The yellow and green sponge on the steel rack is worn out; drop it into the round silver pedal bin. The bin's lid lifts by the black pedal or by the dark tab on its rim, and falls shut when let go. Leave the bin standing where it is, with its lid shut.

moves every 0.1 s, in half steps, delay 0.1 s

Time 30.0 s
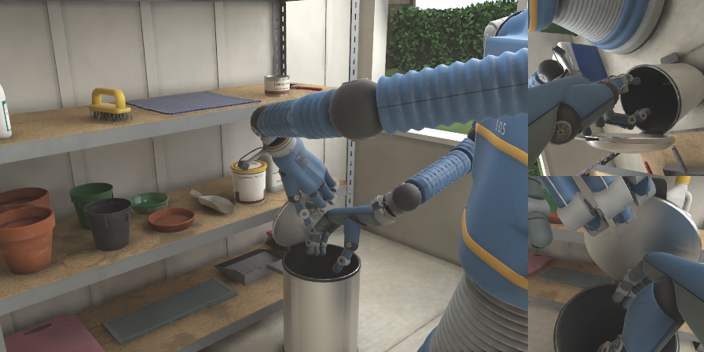C518 R544680587455588484442485580086t527519698i537631700m507630700r478631694e681600632 L519630592489566574413458525000t606348627i541370667m509365677r476374669e541542460

hold
hold
R506482496t500493500i500508500m500508500r500508500
R514466495t500488500i500513500m500513500r500513500 L502498498
R533442490 L504500492
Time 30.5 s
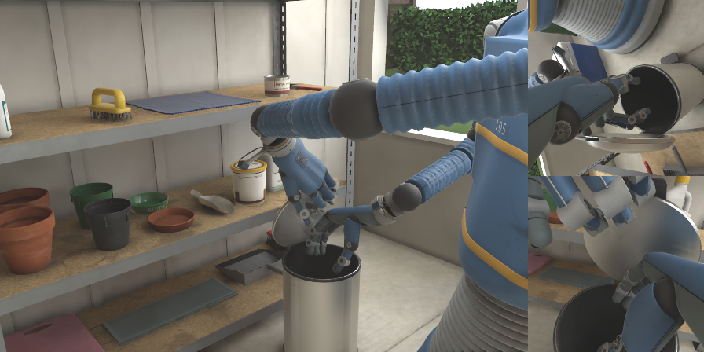C518 R544679587455588484442485580094t527515698i537635700m507635700r478636694e681599633 L519630592489566574413458525000t606348627i541370667m509365677r476374669e541542460

R553430487 L509504484500502500500
R581434486e551454529 L517510473498502502500
R607450491e567440531 L524518461496504502500
R628468494e579426532 L531526449494506504500
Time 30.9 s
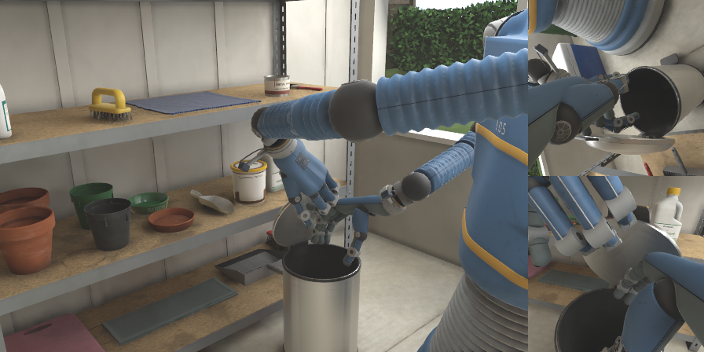C518 R553669586455588485443485580110t527507698i537643700m507643700r478644694e688592637 L521631590489566574413457525000t606348627i541370667m509365677r476374669e540542457

R638478499e580414534 L533534442494508504500
R636480509 L535542438492508504500
R627478524 L537552434492508504500
R605470555 L539564434490510504500
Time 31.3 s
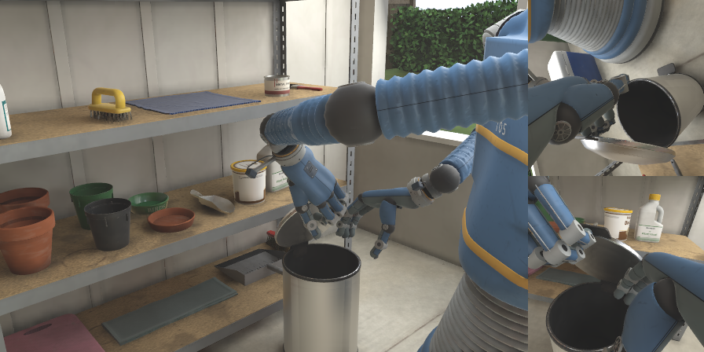C518 R574665587455588484443485580110t527507698i537643700m507643700r478644694e701577644 L526638581490569572415456530000t606348627i541370667m509365677r476374669e537543449

R584462580 L537572434490510504500
R562460587 L535574442490510504500
R546462584 L528570451490508502500r500500501
R536464578 L526564459492508502500
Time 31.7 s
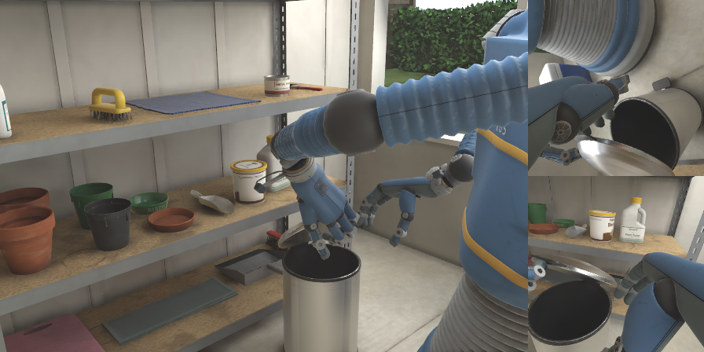C518 R589659601455588483442486580110t527507698i537643700m507643700r478644694e696550659 L533651570491572569418455537000t606348627i541370667m509365677r476374669e536546444

R529468567 L520556465492506502500
R521472553 L515550473492504502500
R518478543 L513544479494504502500
R514480537 L511542483494504504500
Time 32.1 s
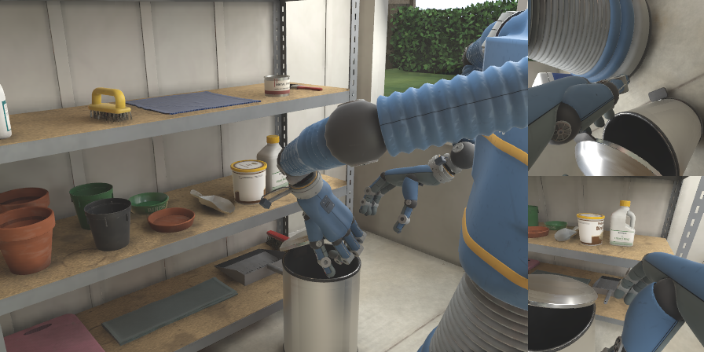C518 R592655610455588483442486580110t527507698i537643700m507643700r478644694e676531668 L536660566493574566420456540000t606348627i541370667m509365677r476374669e537550444

R514482537e357434523 L511540485r500500499
R514480539e371440512 L511540485496504504500
R516480543e386440500 L513558483494506504500
R518478545e400442497 L513584481490508504500
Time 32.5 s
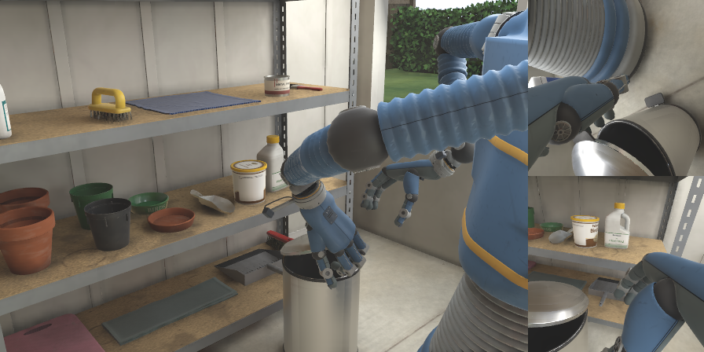C518 R595652617455588483442486580110t527507698i537643700m507643700r478644694e654520670 L537668563493576564422455544000t606348627i541370667m509365677r476374669e538553445

R514482537 L513596485490508504500
L511590489492506506500
L506568492494504506500
L504544496
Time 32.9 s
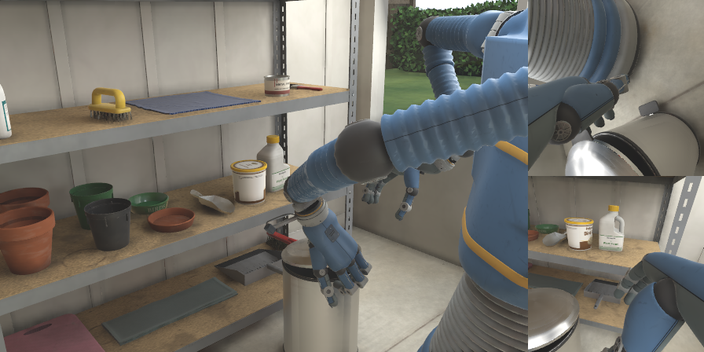C518 R597650621455588484442486580110t527507698i537643700m507643700r478644694e644515670 L539684561494579561425456549000t606348627i541370667m509365677r476373669e544561451

L502526498r500501500
L502516498498500502500
L500510498
L500508498
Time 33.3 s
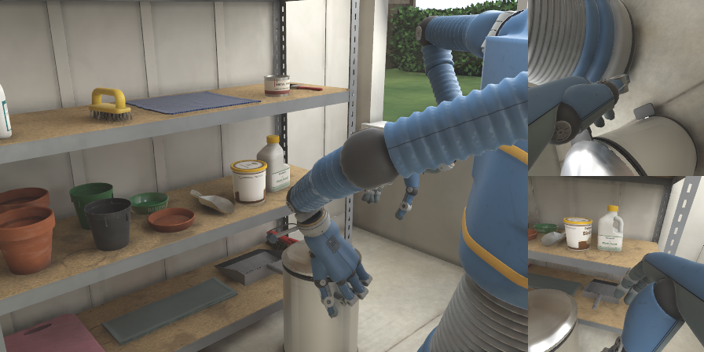C518 R597650621455588484442485580110t527507698i537643700m507643700r478644694e645515670 L539688561494580560426456550000t606348627i541370667m509365677r477374669e545563453

L500508498498500500500
L502510498r499501501
L505512488
L509514476
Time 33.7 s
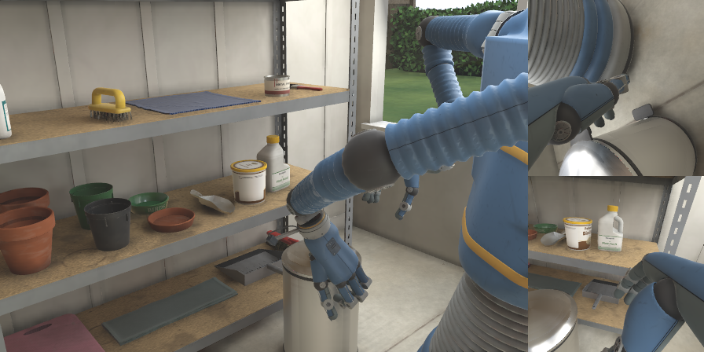C518 R597650621455588484443485580110t527507698i537643700m507643700r478644694e645515670 L539690561494580560426457551000t606348627i541370667m509365677r476374669e546564454

L512500459r501499500
L515478447
L515442445500502500500e457450442
L512408453
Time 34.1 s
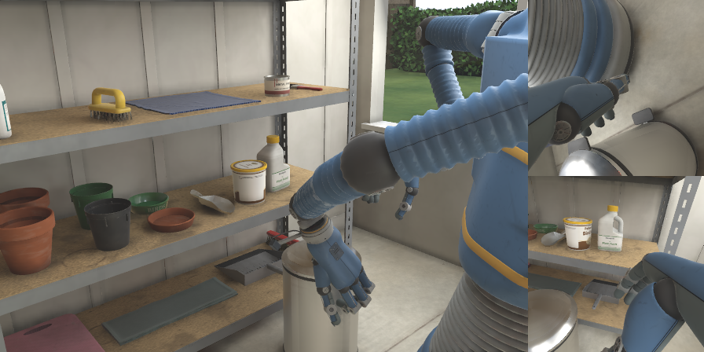C518 R596650621455588484442485580110t527507698i537643700m507643700r478644694e645515670 L541690555493580560426456550000t606348627i541370667m509365677r477374669e542561446

L510382464
L507372474
L505386480
L503408486
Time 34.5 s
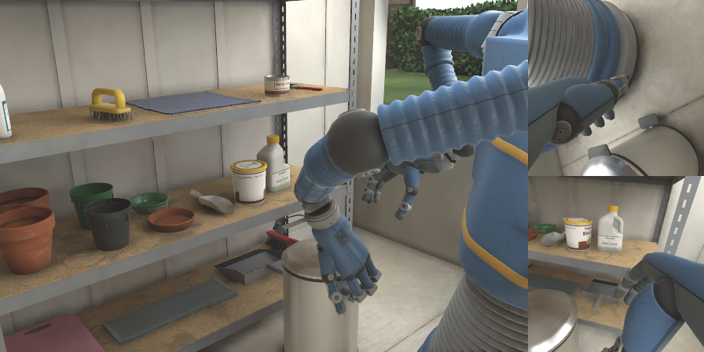C518 R596650621455588484442485580110t527507698i537643700m507643700r478644694e644515670 L543672549493580560426455551000t606348627i541370667m509365677r477374669e535547437

L502442492
L502468496
hold
hold
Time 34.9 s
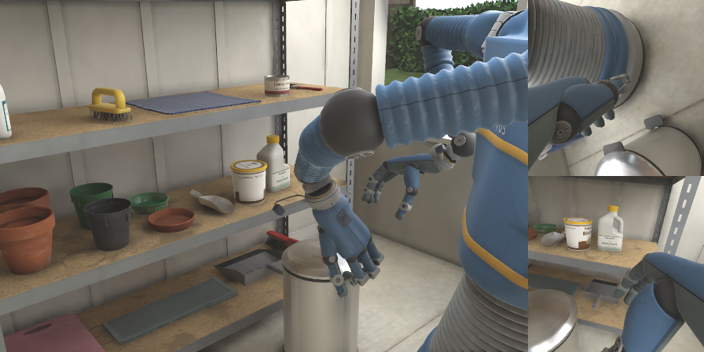C518 R597650621455588484442485580110t527507698i537643700m507643700r478644694e644515670 L543663547494580559426456551000t606348627i541370667m509365677r477374669e533543435

hold
hold
hold
hold
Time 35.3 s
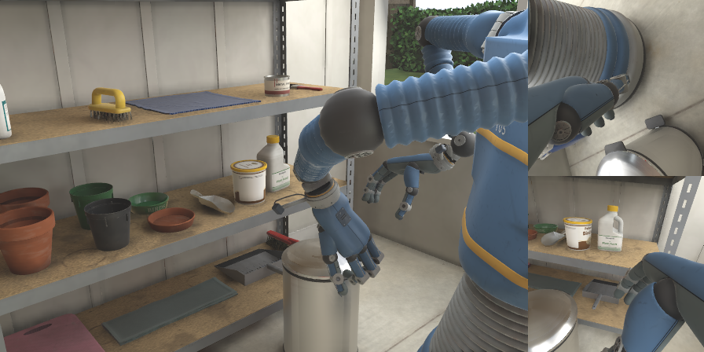C518 R596650621455588484442485580110t527507698i537643700m507643700r478644694e644515670 L543663548494580559426457551000t606348627i541370667m509365677r477374669e533543435

hold
hold
hold
hold
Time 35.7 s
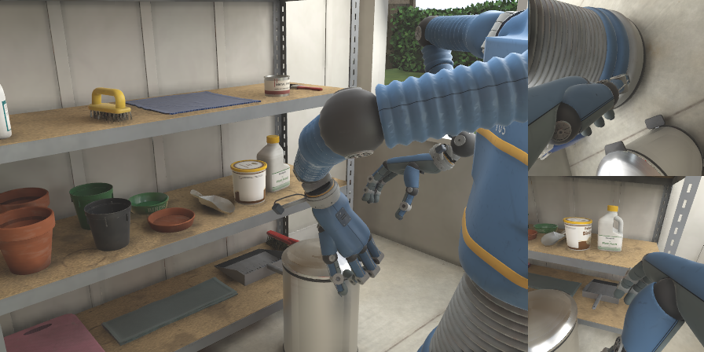C518 R596650621455588484442485580110t527507698i537643700m507643700r478644694e644515670 L543663548494580559426457551000t606348627i541370667m509365677r477374669e533543435

done
